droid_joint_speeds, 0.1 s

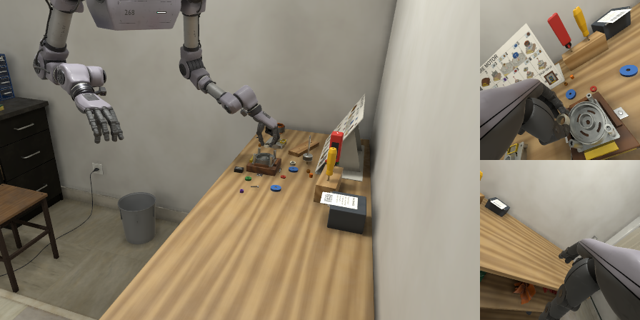R joints -40 8 138 0 -40 0, 323 -292 287, 35 -8 -93, 93 13 34, 96, tips 15 -12 123, 26 105 124, 5 106 125, -16 106 122, -40 102 103. L joints -23 11 98 -21 -48 53, 327 390 103, 0 1 -100, -80 -60 -1, 19, tips 15 -30 124, 22 -63 125, 5 -65 125, -12 -42 57, -28 -40 52. Torso joints 698. Base. Camera 1273 -666 658, -66 63 -41, 68 73 3

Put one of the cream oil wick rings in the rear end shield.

[0.00, 0.02, 0.00, -0.01, 0.00, 0.03, 0.00, 0.000, 0.000, 0.000, 0.000, 0.000, 0.000, 0.000, 0.000, 0.000, 0.000, 0.000, 0.000, 0.000, 0.000, 0.000, 0.15, -0.19, -0.17, 0.04, 0.18, -0.48, 0.95, 0.000, 0.000, 0.000, 0.000, 0.000, 0.000, 0.000, 0.000, 0.000, 0.000, 0.000, 0.000, 0.000, 0.000, 0.000, 0.000, 0.000, 0.000, 0.00]
